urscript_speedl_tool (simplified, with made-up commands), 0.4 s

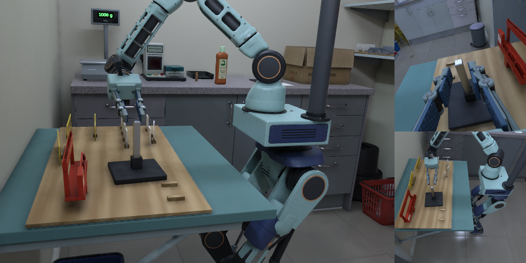R -164 217 972, 32 36 -88, -94 1 -34, 32. Base. Camera 380, 1 26 97, 100 -5 0

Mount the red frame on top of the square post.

speedl(in_tool([0.092, 0.081, 0.036, -0.05, -0.81, 0.04]), a=5)
rq_move(196)
set_base([0.000, 0.000, 0.000])
